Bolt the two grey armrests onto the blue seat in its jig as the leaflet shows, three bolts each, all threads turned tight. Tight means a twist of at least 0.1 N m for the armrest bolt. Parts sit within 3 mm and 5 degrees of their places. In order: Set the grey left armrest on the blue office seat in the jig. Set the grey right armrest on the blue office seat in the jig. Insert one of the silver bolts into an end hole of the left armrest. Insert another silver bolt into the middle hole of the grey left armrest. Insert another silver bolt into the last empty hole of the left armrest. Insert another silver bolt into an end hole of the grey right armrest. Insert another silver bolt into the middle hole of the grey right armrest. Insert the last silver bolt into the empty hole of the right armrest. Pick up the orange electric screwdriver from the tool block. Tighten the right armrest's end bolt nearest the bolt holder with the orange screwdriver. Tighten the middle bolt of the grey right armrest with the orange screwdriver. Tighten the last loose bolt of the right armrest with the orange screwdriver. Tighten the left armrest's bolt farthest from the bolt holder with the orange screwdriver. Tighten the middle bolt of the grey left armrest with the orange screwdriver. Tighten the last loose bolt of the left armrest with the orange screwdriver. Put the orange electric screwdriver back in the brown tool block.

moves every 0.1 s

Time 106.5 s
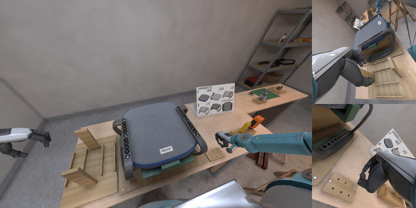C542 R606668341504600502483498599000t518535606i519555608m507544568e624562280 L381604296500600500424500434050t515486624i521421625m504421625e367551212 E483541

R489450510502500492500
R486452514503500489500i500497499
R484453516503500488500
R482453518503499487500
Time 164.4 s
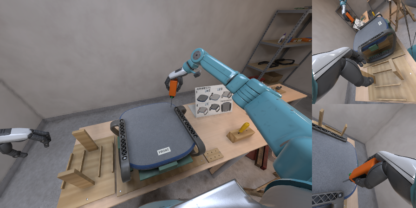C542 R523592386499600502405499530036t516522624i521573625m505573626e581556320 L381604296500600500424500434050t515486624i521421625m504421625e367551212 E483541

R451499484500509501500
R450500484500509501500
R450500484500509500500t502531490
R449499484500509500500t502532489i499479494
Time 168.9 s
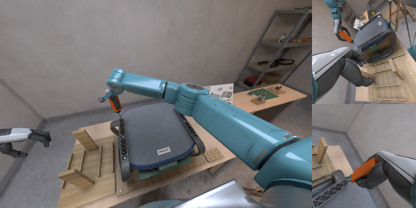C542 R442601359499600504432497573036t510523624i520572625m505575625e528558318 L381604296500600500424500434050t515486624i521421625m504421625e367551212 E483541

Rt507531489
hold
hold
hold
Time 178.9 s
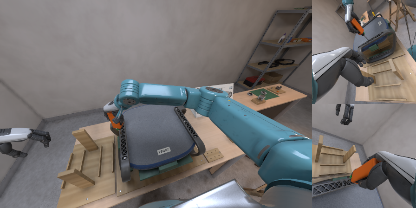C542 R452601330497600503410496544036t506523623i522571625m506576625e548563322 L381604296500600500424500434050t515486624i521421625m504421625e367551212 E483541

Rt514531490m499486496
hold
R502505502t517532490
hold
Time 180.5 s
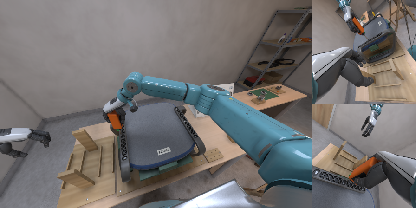C542 R453600330497600501400497495036t519522624i520573625m504573625e548561322 L381604296500600500424500434050t515486624i521421625m504421625e367551212 E483541

R500496500t499529491
R500490500
R501482498500501500500t499530490i500480495m500491498
R504481486500505500500
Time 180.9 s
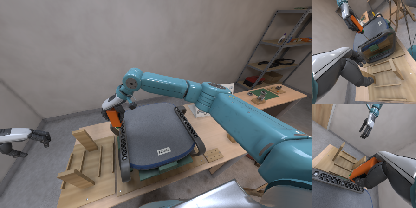C542 R453595329497600502400497496036t516522624i521573625m504574625e548559322 L381604296500600500424500434050t515486624i521421625m504421625e367551212 E483541

R508485473499509500500
R512492461499513500500
R514497455500515500500
R513501454500516499500t501529491m501490497
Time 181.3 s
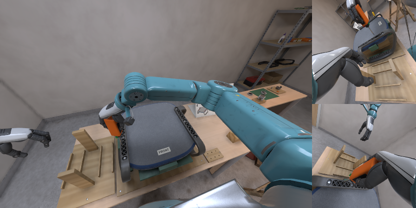C542 R458593312498600502401497516036t515523624i521573625m504574625e553558323 L381604296500600500424500434050t515486624i521421625m504421625e367551212 E483541

R512503457499515499500e498500500
R508508468499511500500
R505512482499506500500
R502510493t501528491i500482495
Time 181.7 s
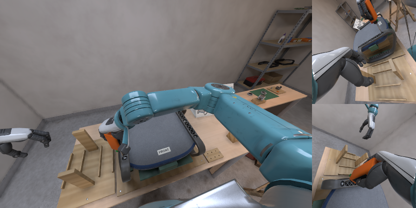C542 R461596301498600502404498529037t513522624i521573625m505574625e552560323 L381604296500600500424500434050t515486624i521421625m504421625e367551212 E483541

hold
hold
hold
R501500501t503529490i499482495m500489496
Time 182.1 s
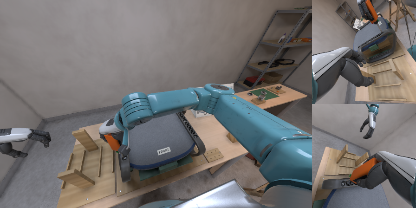C542 R461597301498600501404498529036t511522624i522572625m505575625e552561322 L381604296500600500424500434050t515486624i521421625m504421625e367551212 E483541

R502502502
R501504502
R500506501t505531490i499481495m500488497
R500510500
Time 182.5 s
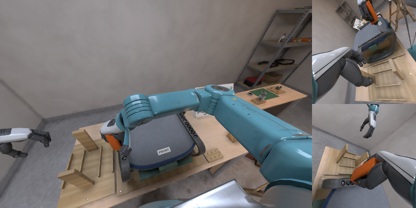C542 R461599302498600501404498529036t511523624i522572625m505575625e553562322 L381604296500600500424500434050t515486624i521421625m504421625e367551212 E483541

R501514500t505532489i499480494
R501515500
Rt508532489
hold
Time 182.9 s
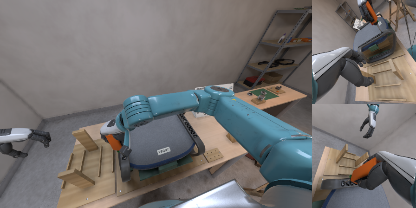C542 R461599302497600502404497529036t508523623i522571625m505575625e553563322 L381604296500600500425500434050t515486624i521421625m504421625e367551213 E483541

hold
R502507499
R503501499
R502496500
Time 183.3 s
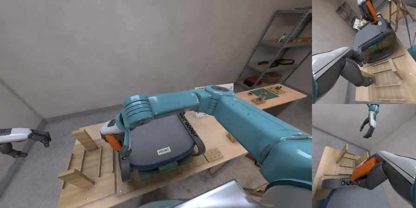C542 R462599302498600501404498529036t511522624i522572625m505575625e553562322 L381604296500600500424500434050t515486624i521421625m504421625e367551212 E483541

R501492500
R500491500
R500495499
hold
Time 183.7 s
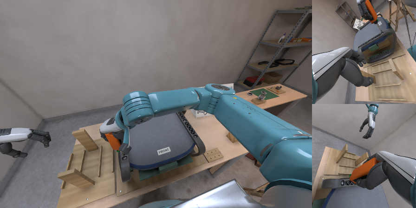C542 R462597302498600501404498529036t512522624i522572625m505575625e553561323 L381604296500600500424500434050t515486624i521421625m504421625e367551212 E483541

hold
Rt504532489
hold
R500500501
R499503503
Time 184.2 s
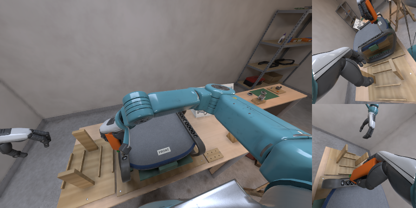C542 R462597302498600501404498529036t511522624i522572625m505575625e553561322 L381604296500600500424500434050t515486624i521421625m504421625e367551212 E483541

R499505503
R500506501
R500508500
R500511500
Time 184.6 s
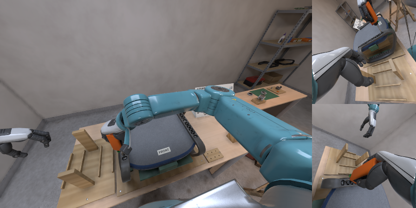C542 R461600302498600501404498529036t511522624i522572625m505575625e553563322 L381604296500600500424500434050t515486624i521421625m504421625e367551212 E483541

R501512500
R501512500
Rt508532490
hold
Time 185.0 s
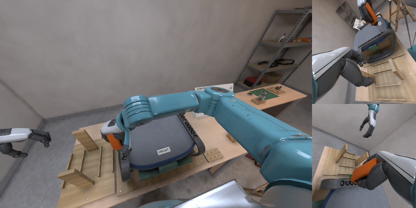C542 R461600303497600502404497529036t509523623i522572625m505575625e553563322 L381604296500600500424500434050t515486624i521421625m504421625e367551212 E483541

hold
hold
hold
hold
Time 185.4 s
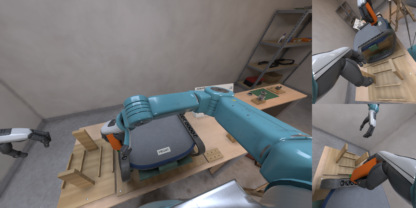C542 R461600303497600502404497529036t510523623i522572625m505575625e553563322 L381604296500600500424500434050t515486624i521421625m504421625e367551212 E483541

hold
hold
hold
hold
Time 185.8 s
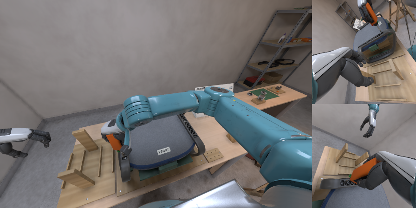C542 R461600303498600502404497529036t510523623i522572625m505575625e553563322 L381604296500600500424500434050t515486624i521421625m504421625e367551212 E483541

hold
hold
hold
hold
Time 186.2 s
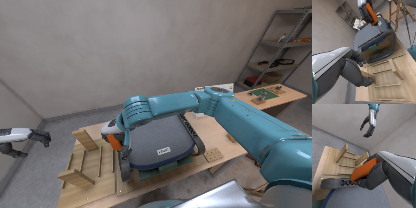C542 R461601303498600502404497529036t510522623i522572625m505575625e553563322 L381604296500600500424500434050t515486624i521421625m504421625e367551212 E483541

hold
hold
hold
hold
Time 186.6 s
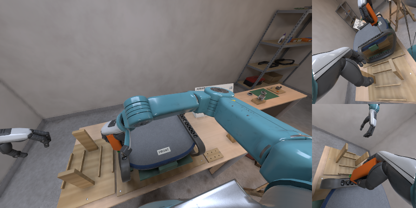C542 R461601303498600502404497529036t510522623i522572625m505575625e553564322 L381604296500600500424500434050t515486624i521421625m504421625e367551212 E483541

hold
hold
R501506500
R501505500
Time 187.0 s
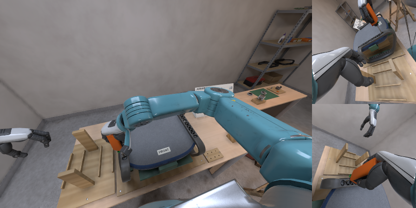C542 R461601303498600502404497529036t511522623i522572625m505575625e553564322 L381604296500600500424500434050t515486624i521421625m504421625e367551212 E483541

hold
hold
hold
hold
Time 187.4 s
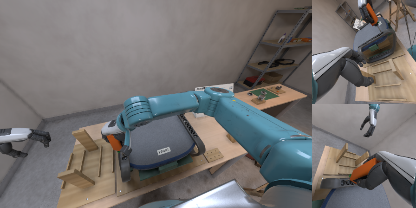C542 R461601303498600502404498529036t511522624i522572625m505575625e553564322 L381604296500600500424500434050t515486624i521421625m504421625e367551212 E483541

hold
hold
hold
R501503500
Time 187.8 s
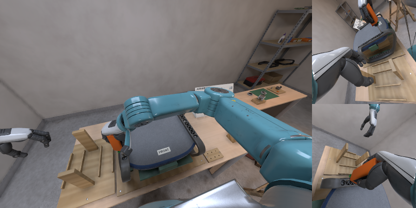C542 R461601303498600501404498529036t510522623i522572625m505575625e553564322 L381604296500600500424500434050t515486624i521421625m504421625e367551212 E483541

hold
hold
hold
hold
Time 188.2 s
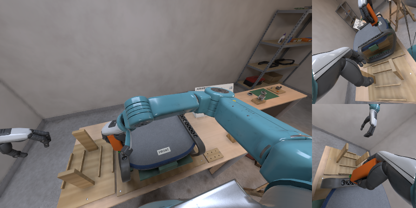C542 R461601303498600501404497528036t509522623i522571625m505575625e553564322 L381604296500600500424500434050t515486624i521421625m504421625e367551212 E483541

R500503500500501499500
hold
hold
R500500501500494499500t514533490i498483495m498487496
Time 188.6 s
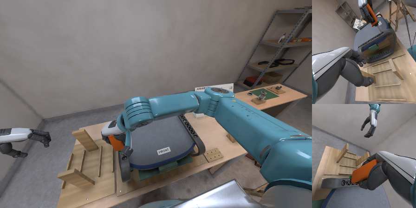C542 R461601302497600501404497526035t503522623i523569624m506576625e553564322 L381604296500600500424500434050t515486624i521421625m504421625e367551212 E483541

R500498501500488499500e504492502
R499498501500485499500t518532490i498485496
R499498501500484499500t519532490i498486496
R498498501500484499500t520531491
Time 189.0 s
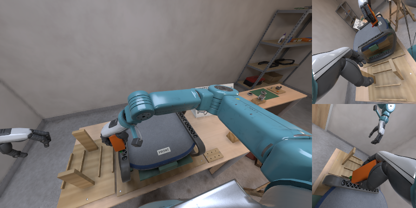C542 R461601302497600501400497501036t504522623i522569624m506575625e556562322 L381604296500600500424500434050t515486624i521421625m504421625e367551212 E483541

R498497501500485499500
R498497499500484499500i498486496m499489497
R499497499500485499500
R499497499500491500500
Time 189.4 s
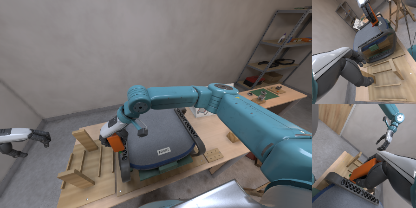C542 R461601302498600501402498478037t514522624i521572625m504574625e555561323 L381604296500600500424500434050t515486624i521421625m504421625e367551212 E483541

Rt507532490i499482495
hold
hold
R500497499500497500500
R500497499500493500500t505531490i500481495
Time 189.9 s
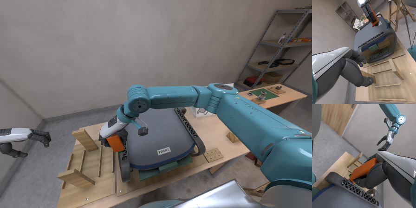C542 R461601302498600501403498477037t514522624i520572625m504574625e555561323 L381604296500600500424500434050t515486624i521421625m504421625e367551212 E483541

R499497500500491500500
R499498500500491500500t502530490
hold
Rt501530490
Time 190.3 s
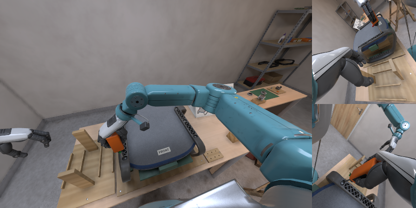C542 R460600302498600500407498464036t515522624i521573625m504574625e554560323 L381604296500600500424500434050t515486624i521421625m504421625e367551212 E483541

hold
Rt501531490
R501498500
R501489500
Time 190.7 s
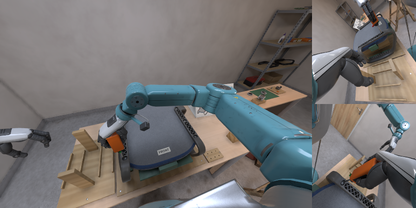C542 R461600302498600500406498465036t513522624i521573625m504574625e554560323 L381604296500600500424500434050t515486624i521421625m504421625e367551212 E483541

R502479502500501500500t501530490
R509478512500506500500e510485503
R517483524500511500500e521488502
R524489533500515500500e529492500
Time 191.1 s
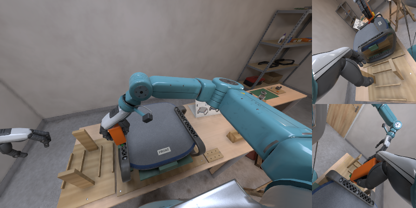C542 R464592307498600500404498473036t510523624i521572625m504575625e558556324 L381604296500600500424500434050t515486624i521421625m504421625e368551212 E483541

R527494536500517500500e531495498
R527496537500518499500e532495497
R527496537500518499500e530495496
R529495537500517499500e529495495
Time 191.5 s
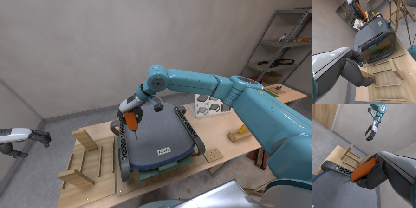C542 R476591323499600500400499498036t510523624i521572625m504575625e571554322 L381604296500600500424500434050t515486624i521421625m504421625e367551212 E483541

R531495537500517500500e527494494
R536495535500515500500
R541496531500512500500
R545497524500508500500
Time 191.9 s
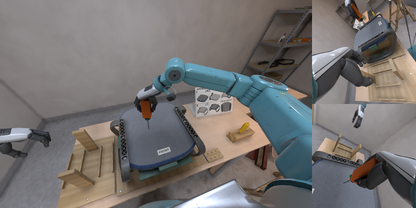C542 R491589338499600500402499520036t510523624i521572625m504575625e585552319 L381604296500600500424500434050t515486624i521421625m504421625e367551212 E483541

R548497518
R550497512501499500500
R552498507501496500500
R552498503501494500500
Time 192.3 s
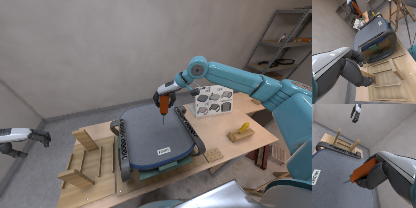C542 R512588344498600501402498521036t510523624i521572625m504575625e601552310 L381604296500600500424500434050t515486624i521421625m504421625e367551212 E483541

R552498499501491500500
R552499495501489501500
R552500492501488501500
R551500490500486500500
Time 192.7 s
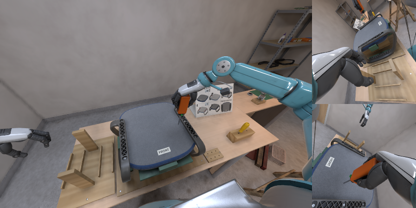C542 R535588343496600503400496506036t510523624i521572625m504575625e615550297 L381604296500600500424500434050t515486624i521421625m504421625e367551212 E483541

R550499489500485500500t503530491m501488497
R549499488501485500500
R546500488501485501500
R537500490500488500500
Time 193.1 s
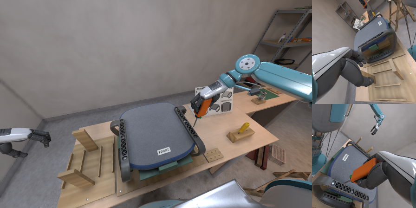C542 R556588338494600504401495484036t508523624i521572625m505575626e623547286 L381604296500600500424500434050t515486624i521421625m504421625e367551212 E483541

R526500493500491500500t505529491i499482495
R513500496
hold
hold
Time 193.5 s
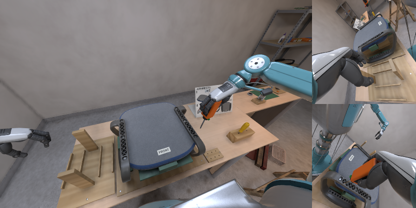C542 R563588336494600503403495476036t508523624i521572625m505575626e625546283 L381604296500600500424500434050t515486624i521421625m504421625e367551212 E483541

hold
hold
B500499500
B500495500
B500489500
